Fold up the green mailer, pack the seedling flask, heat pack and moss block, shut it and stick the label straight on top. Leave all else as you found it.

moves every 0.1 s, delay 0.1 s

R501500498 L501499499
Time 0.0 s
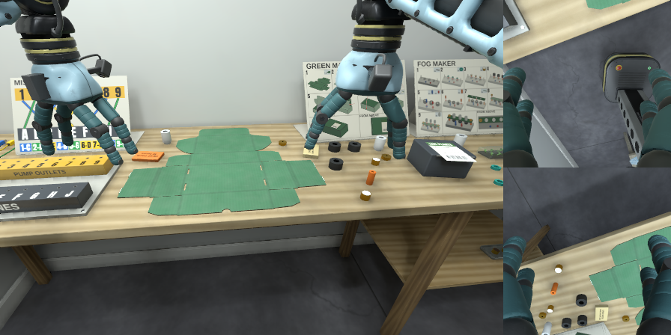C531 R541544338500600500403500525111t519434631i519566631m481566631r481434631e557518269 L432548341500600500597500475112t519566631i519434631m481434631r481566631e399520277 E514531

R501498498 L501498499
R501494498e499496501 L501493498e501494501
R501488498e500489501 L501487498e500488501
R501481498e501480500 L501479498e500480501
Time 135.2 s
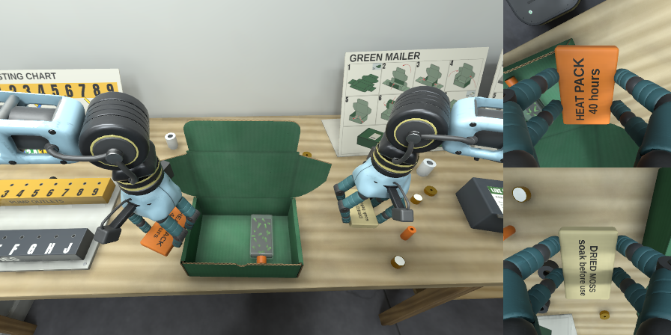C548 R554606313500600500400500502046t519470631i519532631m481532631r481469631e615537268 L468604304499600500405499530050t519532631i519467631m481467631r481532631e399527280 E500548

L547515520501478499500
L541513518501481499500
L531510513501485498500
L521507509501489498500
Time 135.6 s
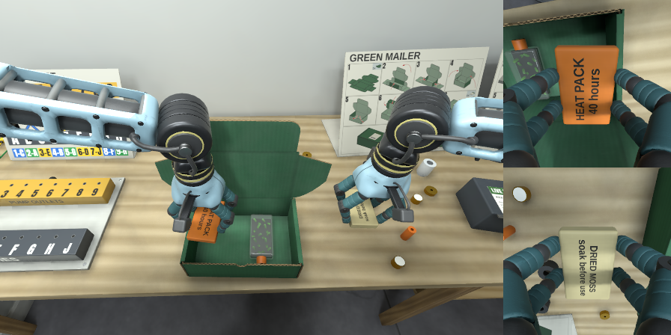C548 R554606312500600500400500502046t519470631i519532631m481532631r481469631e615537268 L482608311499600500400499507050t519532631i519467631m481467631r481532631e413527290 E500548

L512503505
hold
L501500500
hold
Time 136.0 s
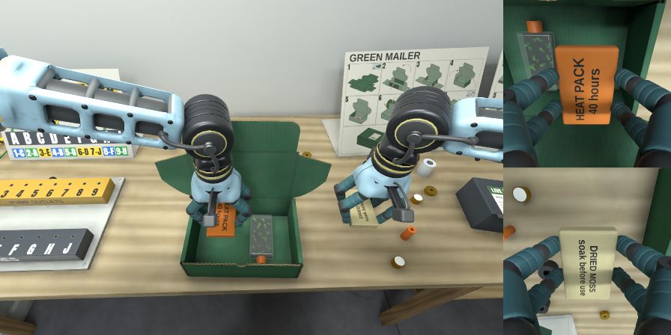C548 R554606312500600500400500502046t519470631i519532631m481532631r481469631e615537268 L485609312500600500400500502050t519532631i519467631m481467631r481532631e416528291 E500548

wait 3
L498500499
L497500499
hold
hold
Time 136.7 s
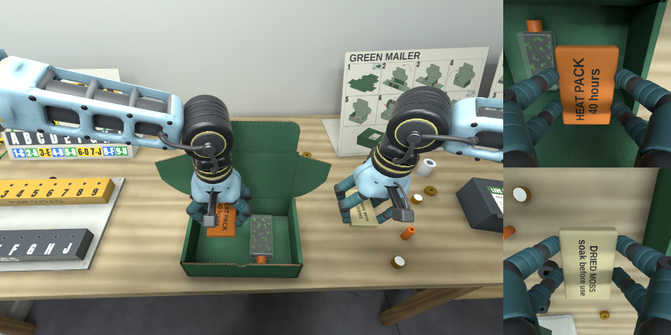C548 R554606312500600500400500502046t519470631i519532631m481532631r481469631e615537268 L485610312500600500400500502050t519532631i519467631m481467631r481532631e416528291 E500548

hold
hold
L500508499
L500517499
L500531499
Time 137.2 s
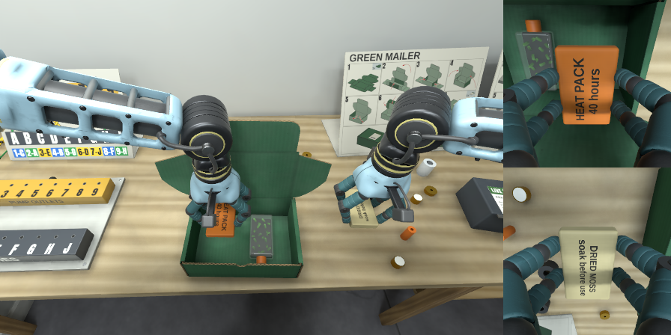C548 R554606312500600500400500502046t519470631i519532631m481532631r481469631e615537268 L485611313500600500400500502050t519532631i519467631m481467631r481532631e416529292 E500548

L499540499500500500500
L499547499
L499547498e513521511
L499541498e512517509
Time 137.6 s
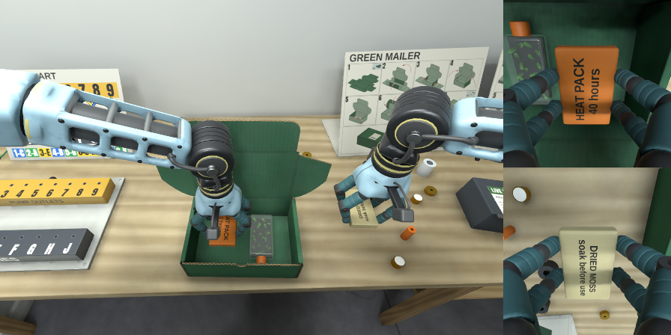C548 R554606312500600500400500502046t519470631i519532631m481532631r481469631e615537268 L485625313500600500400500502050t519532631i519467631m481467631r481532631e419535295 E500548

L499532498
L499522499
L499514499
L499507499
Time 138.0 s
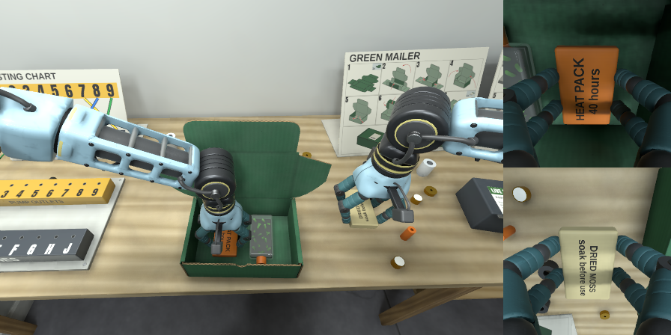C548 R554606312500600500400500502046t519470631i519532631m481532631r481469631e615538268 L485635312500600500400500502050t519532631i519467631m481467631r481532631e422539297 E500548

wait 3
Lt500494499i500510499m500510499r500490499
Lt500501500i500501500m500501500r500501500
Lt500502500i500498500m500498500r500502500
Lt500504500i500496500m500496500r500504500
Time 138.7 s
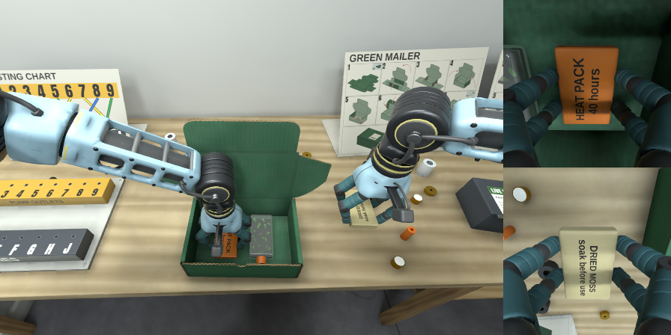C548 R554606312500600500400500502046t519470631i519532631m481532631r481469631e615538268 L485637312500600500400500502053t519534631i519465631m481466631r481534631e422540297 E500548

Lt500510500i500490500m500490500r500510500
Lt500510500i500490500m500490500
Lt500507500i500494500m500494500r500507500
Lt500502500
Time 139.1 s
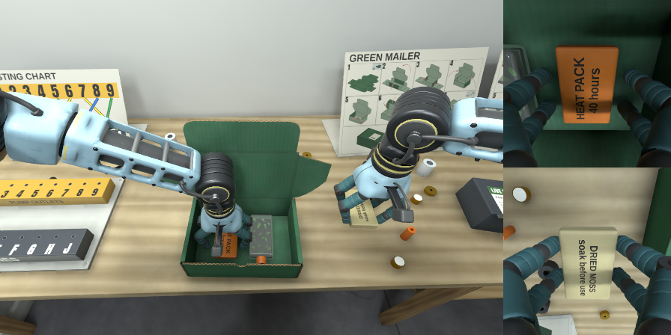C548 R554606312500600500400500502046t519470631i519532631m481532631r481469631e615538268 L485637312500600500400500502071t519544631i519456631m481457631r481543631e422540297 E500548

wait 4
L499497499
L499492499
L500480499
L500466499
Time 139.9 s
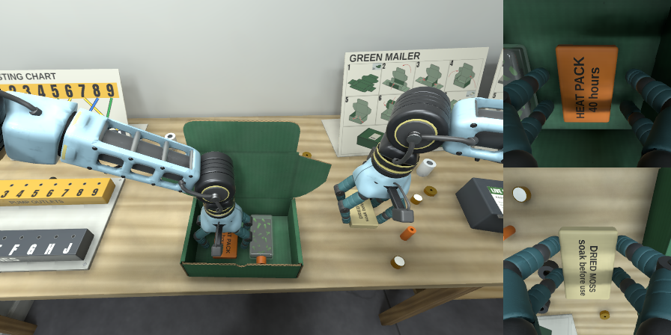C548 R554606312500600500400500502046t519470631i519532631m481532631r481469631e615538268 L484635312500600500400500502071t519544631i519456631m481457631r481543631e421539297 E500548

L499452499
L499443499
L499443499
L500452498
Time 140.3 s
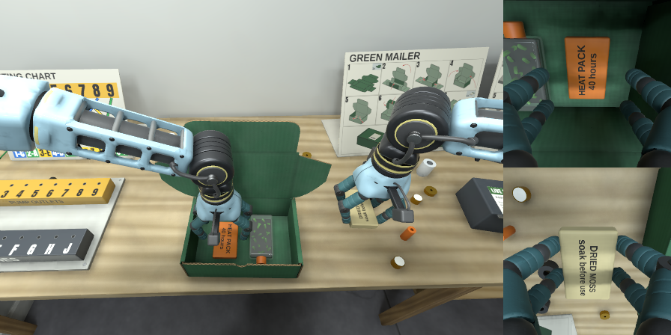C548 R554606312500600500400500502046t519470631i519532631m481532631r481469631e615538268 L484617313500600501400500502071t519544631i519456631m481457631r481544631e417531293 E500548

L500467498
L500483499
hold
hold
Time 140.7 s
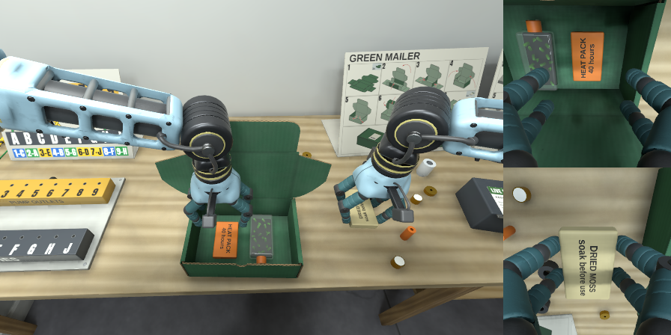C548 R554606313500600500400500502046t519470631i519532631m481532631r481469631e615538268 L485609312500600500400500502071t519544631i519456631m481457631r481544631e416528291 E500548

L499499499
hold
R498499498 L498499498
R495499495 L495499498500502500500
R491498491 L489498497500505500500
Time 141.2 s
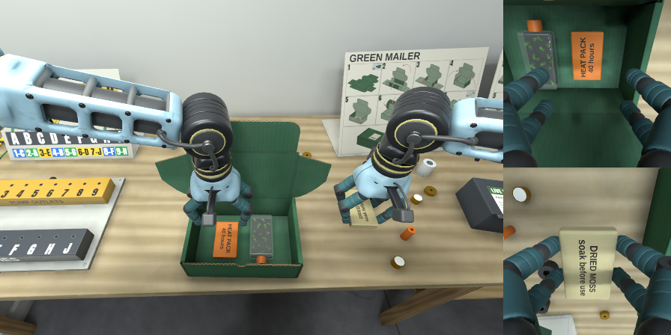C548 R554606312500600500400500502046t519470631i519532631m481532631r481469631e615537268 L484609312500600500400500502071t519544631i519456631m481457631r481544631e415527291 E500548

R483498484 L479496496501509500500
R473497478 L469494494502513500500
R461497476e481486519 L459492491502518501500
R452497478 L452490490502521501500
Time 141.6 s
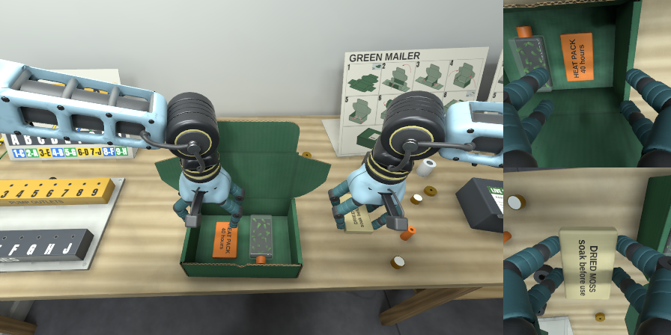C548 R548606307500600500400500502046t519470631i519532631m481532631r481469631e612535271 L477607311500600502401500513071t519544631i519456631m481457631r481544631e406528286 E500548

R444498486 L449490490502523501500e455504466
R440500494 L449490491502524501500
R436501500e441476537 L452490494502524501500
R435501504e429464528 L457490497502524501500
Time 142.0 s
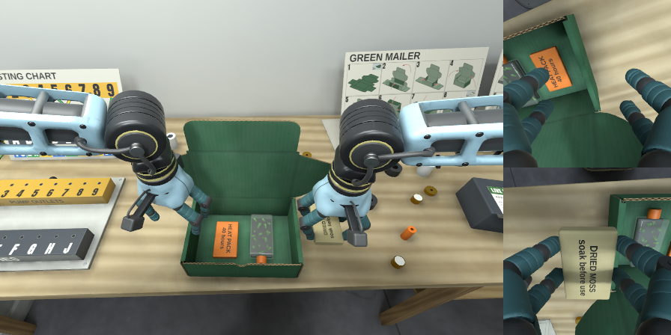C548 R530605303501600500400501502046t519470631i519532631m481532631r481469631e597529284 L461604309501600504408499539071t519544631i519456631m481457631r481544631e392530274 E500548

R435501506e423460519 L464490502503524501500
R435501508e424470513 L470491506503524502500
R436501510e431487512 L475491510503523502500
R438501512 L478491513502523502500
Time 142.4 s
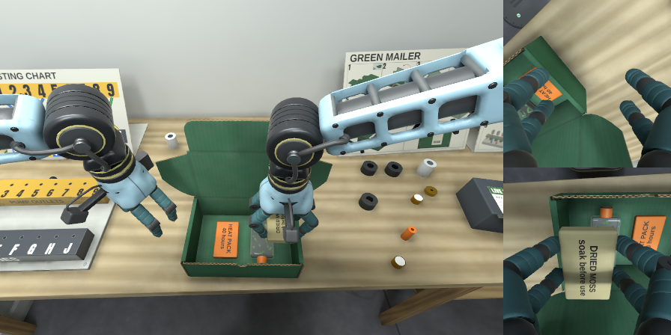C548 R509606306502600499400502502046t519470631i519532631m481532631r481469631e572518290 L449601310502600507422497563071t519544631i519456631m481457631r481544631e384534265 E500548

R444501514 L480491514502523501500
R452501513 L482491514503524501500
R464500510 L484491514503524501500
R476500506 L486491513503524501500
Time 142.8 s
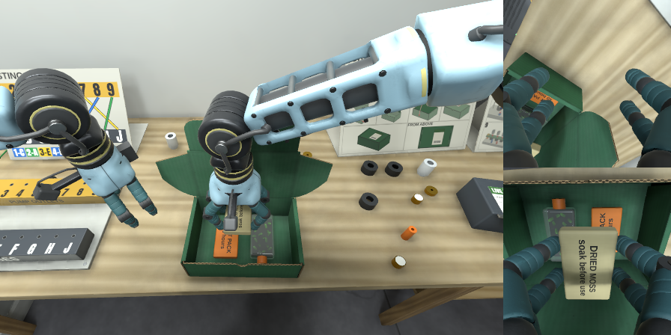C548 R490606310501600499400501502046t519470631i519532631m481532631r481469631e556521293 L442598315503600509442495582071t519544631i519456631m481457631r481544631e381537261 E500548

R488500503 L488492514503523501500
L490493514503523501500
L492493515503523501500
R501499500 L492493515503523501500e501498501
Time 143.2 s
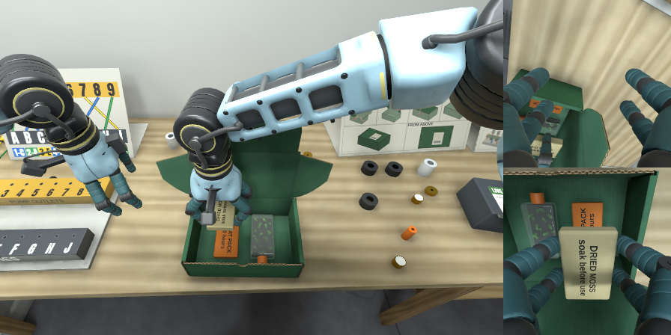C548 R485606312500600500400500502046t519470631i519532631m481532631r481469631e554522293 L438595320506599511467492594071t519544631i519456631m481457631r481544631e380538260 E500548

L493494514503522501500e501497501
L494495511503519500500
L496496508502514500500
L497497505502509500500
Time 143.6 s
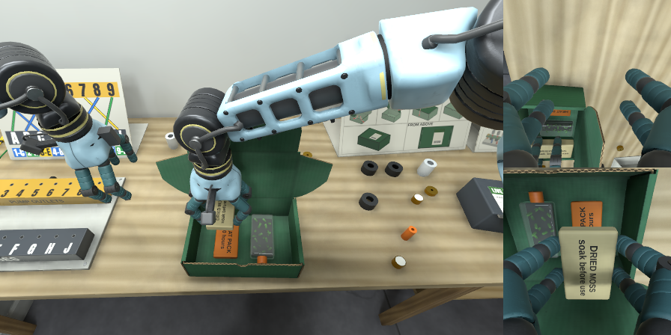C548 R485606312500600500400500502046t519470631i519532631m481532631r481469631e554522293 L435594325508599512491489599071t519544631i519456631m481457631r481544631e381537260 E500548

L499498503501505501500
L500498501
hold
hold
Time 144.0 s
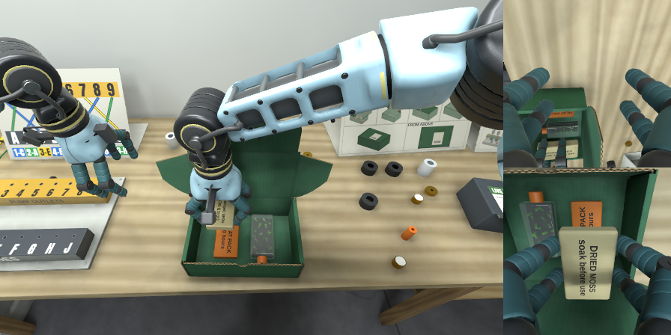C548 R485606312500600500400500502046t519470631i519532631m481532631r481469631e554522293 L434593326508599512498488599071t519544631i519456631m481457631r481544631e381537260 E500548

hold
hold
L502499498
R502500500 L503499498
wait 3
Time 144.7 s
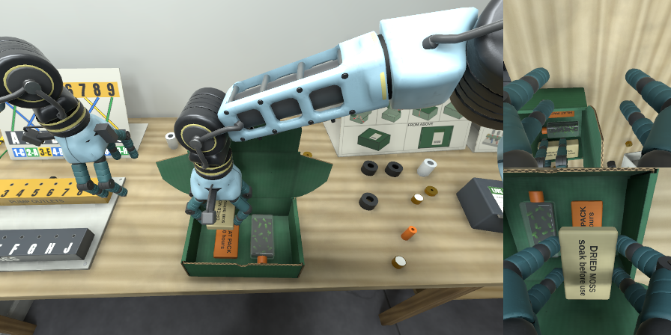C548 R485607312500600500400500502046t519470631i519532631m481532631r481469631e554522293 L435593326508599512497488599071t519544631i519456631m481457631r481544631e381537261 E500548

hold
R501507498 L501499499
R501517498
R501531498
R501541499
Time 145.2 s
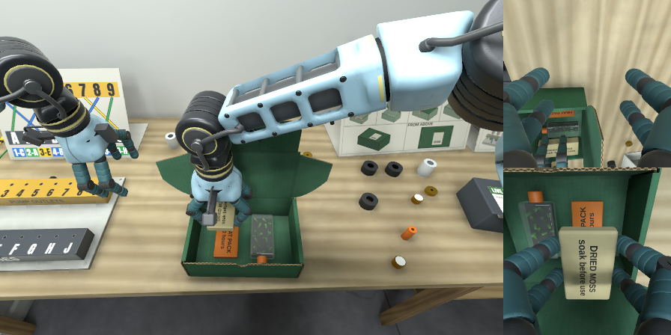C548 R485610312500600500400500502046t519470631i519532631m481532631r481469631e553524294 L435593326508599512497488599071t519544631i519456631m481457631r481544631e381537261 E500548

R501546499e485518506
R501546499e483517505
R501540499e483514503
R501533498e486513502
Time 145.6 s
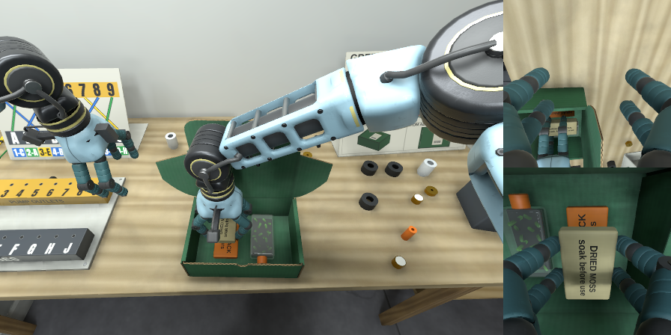C548 R485625312500600499400500502046t519470631i519532631m481532631r481469631e548530296 L435593326508599512497488599071t519544631i519456631m481457631r481544631e381537261 E500548

R501522499
R502514499
R502507499
hold
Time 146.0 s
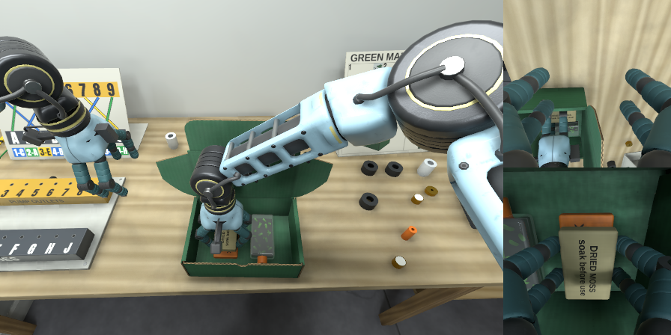C548 R486633312500600500400500502046t519470631i519532631m481532631r481469631e545533296 L435593326508599512497488599071t519544631i519456631m481457631r481544631e381537261 E500548

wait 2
Rt500510498i500484497m500484497r500514497
Rt500503499i500495499m500495499r500505499
Rt500499500i500501500m500501500r500499500
Rt500497500i500503500m500503500r500497500
Rt500495500i500505500m500505500r500495500
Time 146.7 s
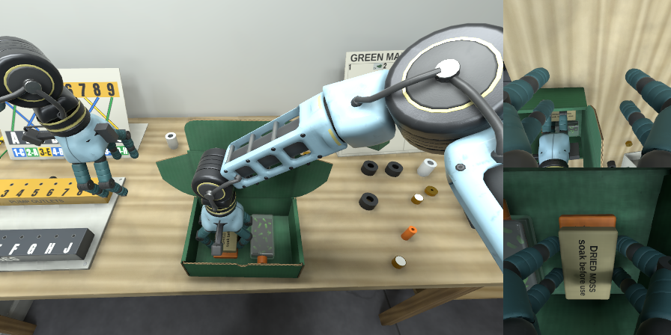C548 R486634312500600500400500502051t519467631i519535631m481534631r481467631e545533296 L435593326508599512497488599071t519544631i519456631m481457631r481544631e381537261 E500548

Rt500489500i500510500m500510500r500489500
Ri500508500m500508500r500491500
Rt500494500i500505500m500505500r500494500
Ri500501500
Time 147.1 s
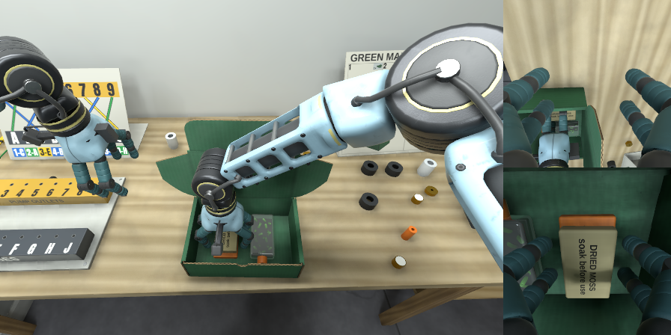C548 R486633312500600500400500502068t519458631i519542631m481542631r481458631e545533296 L435593326508599512497488599071t519544631i519456631m481457631r481544631e381537261 E500548

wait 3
R501498499
R501494499
R501486499
R501473499
R501459500
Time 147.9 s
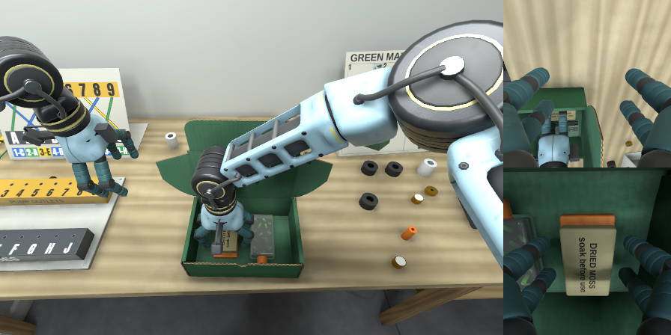C548 R486631312500600500400500502068t519458631i519542631m481542631r481458631e546530296 L435593326508599512497488599071t519544631i519456631m481457631r481544631e381537261 E500548

R501447499
R501441499
R501447499
R501459499
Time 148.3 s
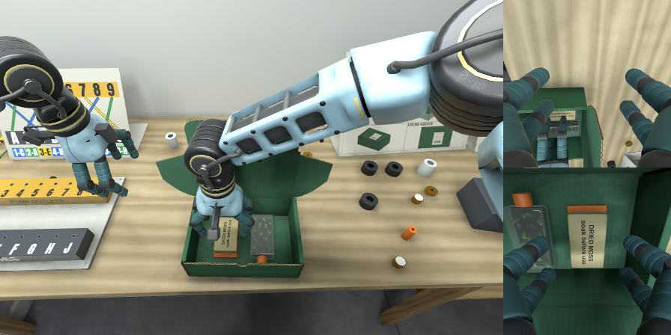C548 R486614312500600500400500502068t519458631i519542631m481542631r481458631e551521293 L435593326508599512497488599071t519544631i519456631m481457631r481544631e381537261 E500548

R501476499
R501488499
hold
hold
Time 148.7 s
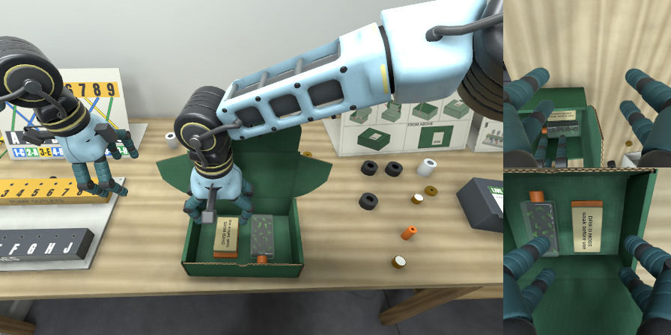C548 R485606312500600500400500502068t519458631i519542631m481542631r481458631e553519291 L435593326508599512497488599071t519544631i519456631m481457631r481544631e381537261 E500548

hold
B499500500
B491502500
B478504500
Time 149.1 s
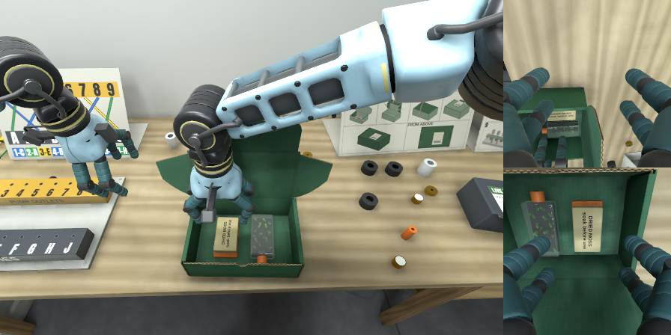C548 R485606311500600499400500502068t519458631i519542631m481542631r481458631e552519290 L435593326508599512497488599071t519544631i519456631m481457631r481544631e381537260 E500548

B462507501
B450509501
B444511501
B444511501
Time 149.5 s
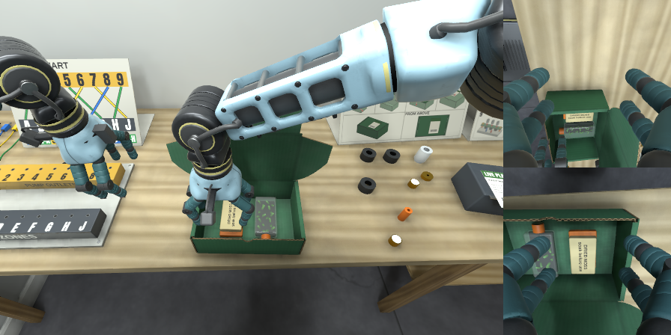C548 R485605311500600500400500502068t519458631i519542631m481542631r481458631e553519291 L435593325508599513497487599071t519544631i519456631m481457631r481544631e380537260 E500548

R501501503500500500500 B450510501
B461507500
B476504500
hold
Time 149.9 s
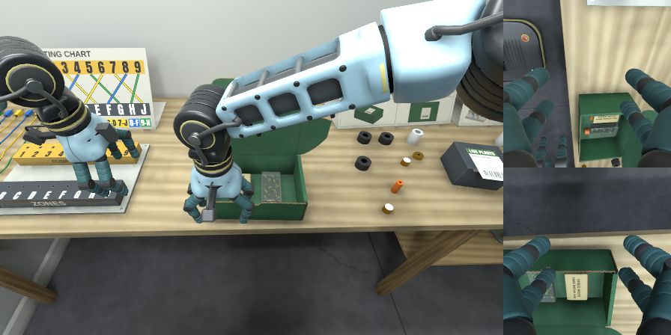C548 R486605313500600500400500502068t519458631i519542631m481542631r481458631e553520294 L435593327508599513497487599071t519544631i519456631m481457631r481544631e382537264 E500548

hold
hold
hold
hold
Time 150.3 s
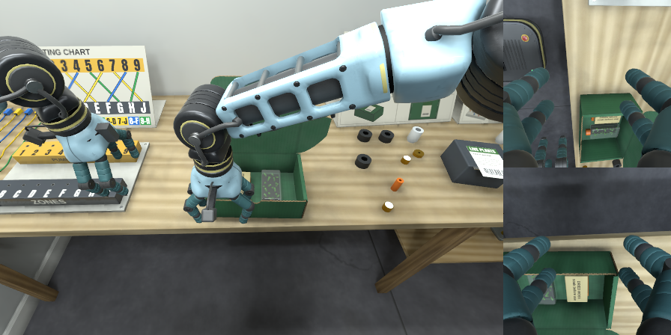C548 R485606312500600500400500502068t519458631i519542631m481542631r481458631e552519290 L435593326508599512497488599071t519544631i519456631m481457631r481544631e381537260 E500548

hold
hold
hold
hold
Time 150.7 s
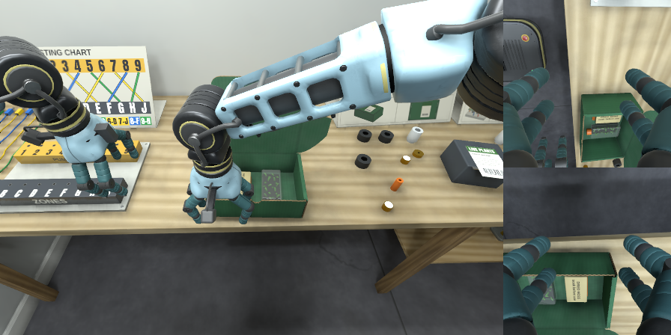C548 R485605312500600500400500502068t519458631i519542631m481542631r481458631e553519292 L435593326508599513497488599071t519544631i519456631m481457631r481544631e381537261 E500548

hold
R501499498
hold
Rt500504500i500496500m500496500r500504500 L501499499t500496500i500504500m500504500r500496500
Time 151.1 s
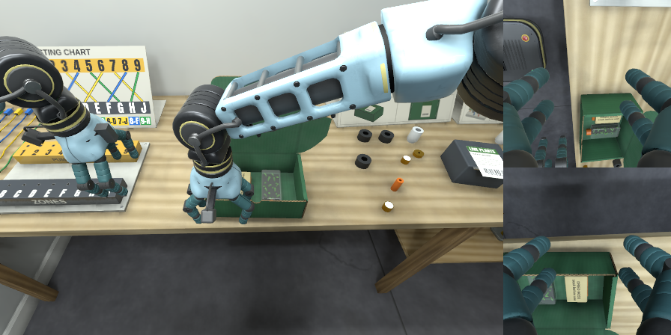C548 R485605312500600500400500502068t519458631i519542631m481542631r481458631e553519291 L435593326508599512497488599071t519544631i519456631m481457631r481544631e381537261 E500548

R506500502500498500500t500513500i500488500m500488500r500512500 L503499504t500487500i500512500m500512500r500488500
R513500505501495500500i500488500m500488500r500512500 L504499512i500512500m500512500r500488500
R527500511501490500500t500512500i500488500m500488500r500512500 L508499525t500488500i500512500m500512500r500488500
R540500516502485500500t500510500i500488500m500488500r500512500 L511499538t500488500i500512500m500512500r500488500
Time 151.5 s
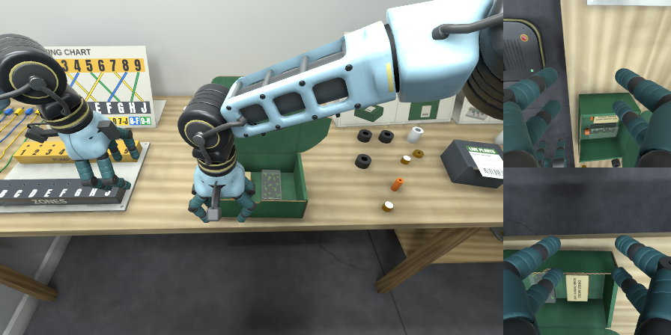C548 R489605314500600501400500497045t519470631i519531631m481531631r481469631e556519292 L436593330508599512497488599048t519531631i519467631m481467631r481533631e383536264 E500548

R551500522502481500500t500503500i500495499m500495499r500504499 L515499550t500499500i500502500m500502500r500498500
R557500524502479499500t500501500i500498500m500498500r500502500 L516499557t500495499i500509498m500509498r500492498
R559499526502478499500t500502500i500496499m500496499r500503499 L517498560501501500500t500497500i500505500m500505500r500495500
R559499525502477499500t500508499i500489498m500489498r500511498 L517498561r500495500e545498543
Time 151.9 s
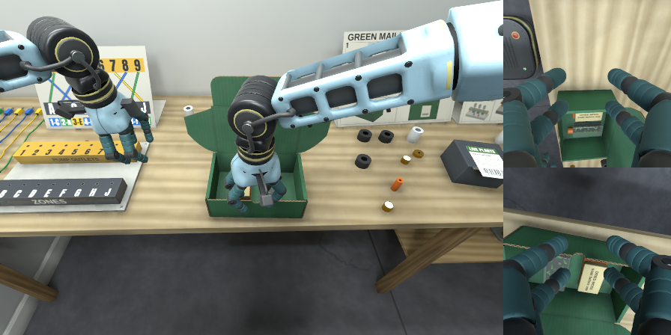C548 R506606322500600503404500474035t519475631i519526631m481525631r481474631e571520291 L440593348508599511498489599033t519525630i519476630m481476630r481525630e393533277 E500548

R558497524503477499500t500501500i500499500m500499500r500501500 L519498556t500500501i500500501m500500501r500500501e547501540
R557495522503477499500t500505499i500492499m500492499r500508499 L523498549t500495499i500508498m500508498r500492498e548503535
R556492519503477499500t500499501i500502501m500503501r500498501 L530499535t500498500i500503500m500503500r500498500
R554489516503477499500m500502501 L536499521t500494498i500510497m500510497r500491497
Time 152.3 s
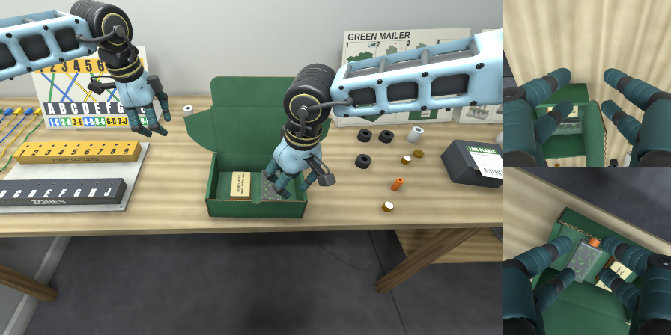C548 R525604330499600506414502449023t519480630i519519630m481518630r481481630e586522287 L447592365509599511499489599024t519521630i519480630m481481630r481520630e409534289 E500548

R553486514503477499500 L540499510t500501501i500497501m500497501r500502501
R551485514503477498500t500499500r500498501 L540499503
R550485515502477498500 L536499500t500503501
R548486517502477498500e527514485 L530499499
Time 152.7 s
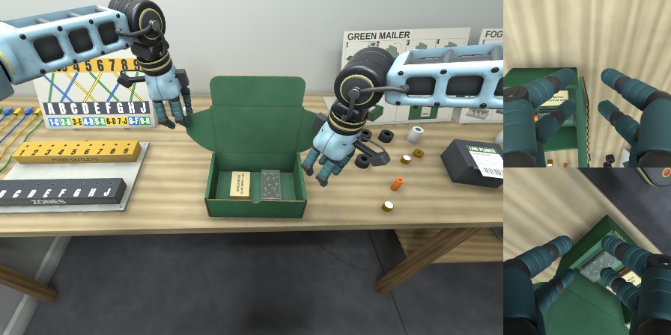C548 R543599335497600508431504427027t519478631i519521631m481522631r481478631e599525280 L460592368508599512498488599026t519521631i519479631m481479631r481521631e418534294 E500548

R541487521502477499500e521516491 L522500499i500499500
R534489526503477499500 L515500499
R524491532503477499500
R517492537503477499500
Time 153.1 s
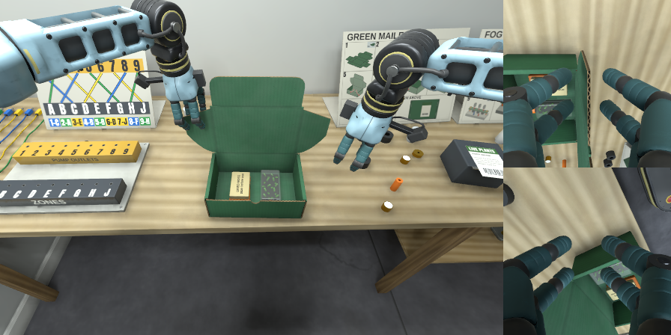C548 R555596344495599510453507412027t519478631i519521631m481522631r481478631e604530278 L466593368508599512498488599028t519522631i519478631m481478631r481522631e421534295 E500548

R512492539503477499500
R510493541503477499500
R506493539503478499500
R501494535503480499500 L500499498
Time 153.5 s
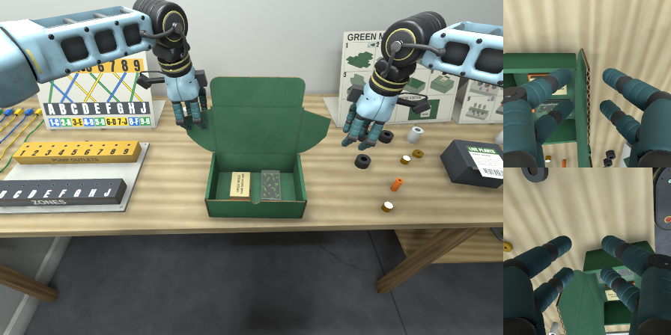C548 R559594357493599510479509403027t519478631i519521631m481522631r481478631e599533283 L467593368508599512498488599028t519522631i519478631m481478631r481522631e422534295 E500548

R489495528503485499500
R477497519503490500500
R465498511502495500500
R459498505
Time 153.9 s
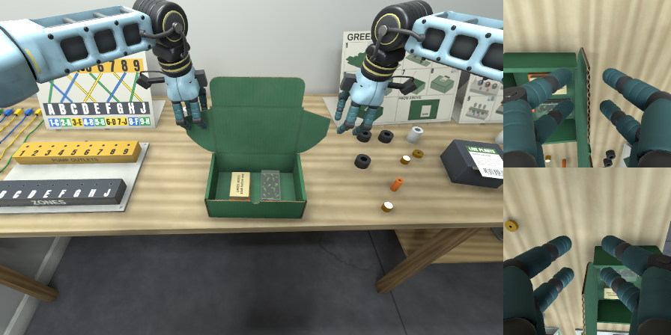C548 R554593365492599511493511401027t519478631i519521631m481522631r481478631e591534289 L467593368508599512498488599028t519522631i519478631m481478631r481522631e422534295 E500548

R461499502
R466499500
R475499500
R483499499
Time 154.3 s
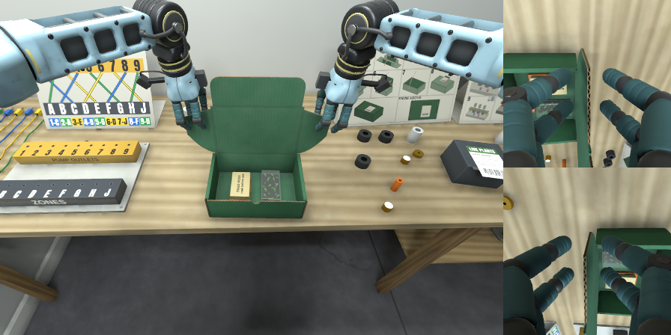C548 R542593366492599512493511401027t519478631i519521631m481522631r481478631e585534293 L467593368508599512498488599028t519522631i519478631m481478631r481522631e422534295 E500548

R491499499
hold
hold
hold
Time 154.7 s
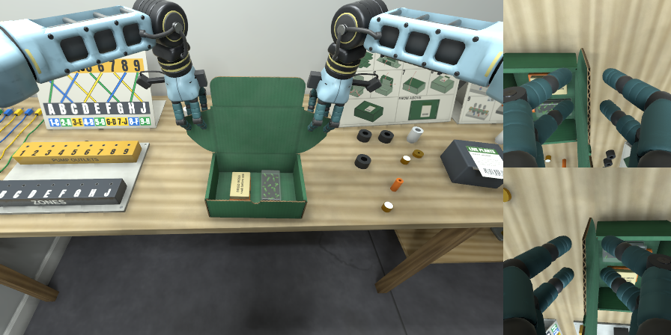C548 R540593366492599512493511401027t519478631i519521631m481522631r481478631e583534293 L467593368508599512498488599028t519522631i519478631m481478631r481522631e422534295 E500548

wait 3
R499499498 L499500498
hold
hold
L499499499
hold
hold
Rt500503500i500497500m500496500r500504500 Lt500497500i500503500m500504500r500497500
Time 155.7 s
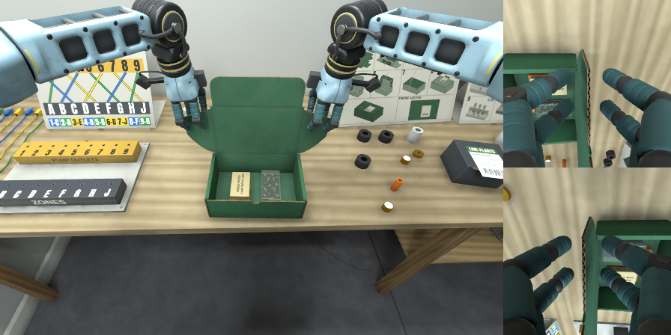C548 R540593366492599512493511401027t519478631i519521631m481522631r481478631e583534293 L466593368508599512498488599028t519522631i519478631m481478631r481522631e422534295 E500548

Rt500505500i500496500m500495500r500505500 Lt500495500i500505500m500505500r500495500
Ri500496500m500495500r500505500 Lm500505500
Rt500505500i500496500m500495500r500505500 Lt500495500i500505500m500505500r500495500
Rt500505500i500496500m500495500r500505500 Lt500495500i500504500m500505500r500495500
Rt500505500i500496500m500495500r500505500 Lt500495500i500504500m500505500r500495500
